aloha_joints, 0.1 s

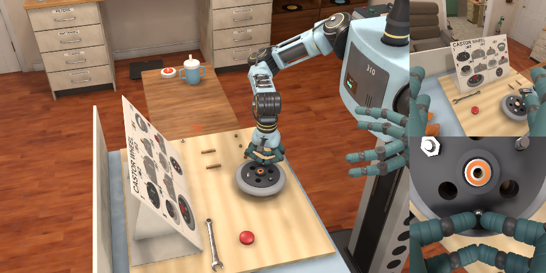R joints 55 30 -74 115 61 -99 109, 367 -53 56, 0 1 -100, 86 -52 -1, 3, tips 19 -9 109, 19 10 109, -19 5 107, -19 -5 107. L joints -4 48 72 134 -68 90 -90, 334 346 445, 78 -56 -27, -55 -83 11, 112, tips 19 66 131, 19 -66 131, -19 -66 131, -19 66 131. Torso joints 740. Base. Camera 721 883 942, -14 -78 -62, -98 21 -4
[-0.064, 0.840, 1.262, 2.343, -1.184, 1.579, -1.569, 1.00, 0.019, 0.066, 0.131, 0.019, -0.066, 0.131, -0.019, -0.066, 0.131, -0.019, 0.066, 0.131, 0.956, 0.517, -1.290, 2.002, 1.072, -1.728, 1.908, 0.03, 0.019, -0.009, 0.109, 0.019, 0.010, 0.109, -0.019, 0.005, 0.107, -0.019, -0.005, 0.107, 0.740, 0.000, 0.000, 0.000]

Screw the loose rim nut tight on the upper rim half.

[-0.064, 0.841, 1.262, 2.344, -1.185, 1.578, -1.568, 1.00, 0.019, 0.066, 0.131, 0.019, -0.066, 0.131, -0.019, -0.066, 0.131, -0.019, 0.066, 0.131, 0.951, 0.516, -1.287, 2.000, 1.069, -1.731, 1.936, 0.00, 0.019, 0.003, 0.099, 0.019, -0.007, 0.093, -0.019, -0.009, 0.095, -0.019, 0.008, 0.095, 0.740, 0.000, 0.000, 0.000]
